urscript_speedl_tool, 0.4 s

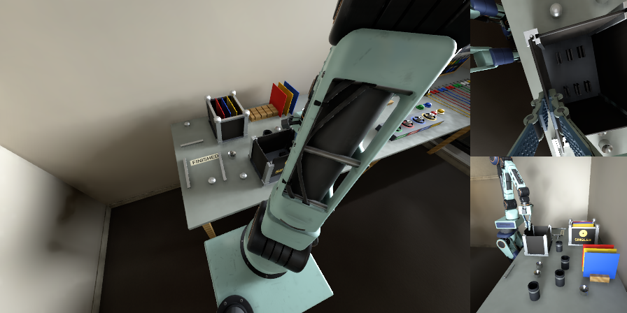R 246 508 410, 0 100 -1, -34 1 94, 4. Base. Head -20 52. Camera 698, 0 79 62, 100 0 0

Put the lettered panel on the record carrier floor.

speedl(in_tool([0.000, 0.000, 0.078, 0.01, -0.02, 0.00]), a=5)
rq_move(255)
set_base([0.000, 0.000, 0.000])
set_head([0.00, 0.00])
